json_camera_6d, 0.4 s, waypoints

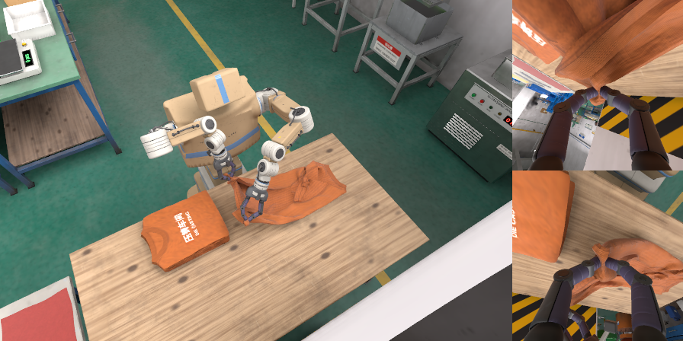R -127 34 1391, 16 67 73, 65 -62 43, 3, tips 0 -1 145, 0 18 145. L -37 199 1284, -36 89 27, 93 30 22, 0, tips 0 11 145, 0 -6 146. Base. Camera 2178, 1 -55 -83
{"right": {"position": [-0.127, 0.034, 1.391], "rotation": [-0.742, -0.408, 0.533, 0.652, -0.624, 0.430], "gripper": 0.003, "thumb": [0.000, -0.001, 0.145], "index": [0.000, 0.018, 0.145]}, "left": {"position": [-0.037, 0.199, 1.284], "rotation": [-0.115, -0.332, 0.936, 0.927, 0.303, 0.221], "gripper": 0.000, "thumb": [0.000, 0.011, 0.145], "index": [0.000, -0.006, 0.146]}, "base": [0.000, 0.000, 0.000]}

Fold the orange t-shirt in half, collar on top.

{"right": {"position": [-0.149, 0.022, 1.352], "rotation": [-0.755, -0.419, 0.505, 0.649, -0.589, 0.482], "gripper": 0.001, "thumb": [0.000, 0.028, 0.122], "index": [0.000, -0.027, 0.116]}, "left": {"position": [-0.059, 0.187, 1.245], "rotation": [-0.190, -0.278, 0.942, 0.879, 0.380, 0.289], "gripper": 0.000, "thumb": [0.000, -0.021, 0.125], "index": [0.000, 0.037, 0.110]}, "base": [0.000, 0.000, 0.000]}
